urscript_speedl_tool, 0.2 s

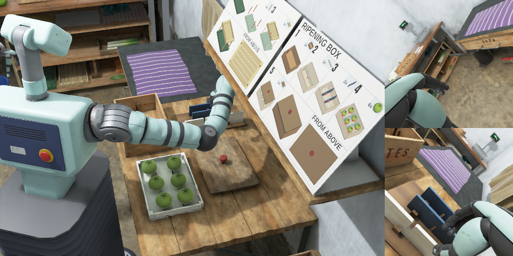R 95 1043 1413, 0 100 0, -28 0 96, 24, tips 12 21 104, 18 58 106, 4 57 105. L -735 884 1473, 0 100 0, -15 0 -99, 81, tips 13 10 103, 18 -89 104, 3 -90 105. Base. Camera 1149, 0 63 78, 100 0 0

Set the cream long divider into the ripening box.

speedl(in_tool([0.000, 0.015, 0.093, -0.05, 0.03, 0.04]), a=5) # right
rq_move(179) # right
set_thumb([0.000, 0.000, 0.000]) # right
set_index([0.000, 0.000, 0.000]) # right
set_middle([0.000, 0.000, 0.000]) # right
speedl(in_tool([0.000, 0.000, 0.000, 0.00, 0.00, 0.00]), a=5) # left
rq_move(0) # left
set_thumb([0.000, 0.000, 0.000]) # left
set_index([0.000, 0.000, 0.000]) # left
set_middle([0.000, 0.000, 0.000]) # left
set_base([0.000, 0.000, 0.00])
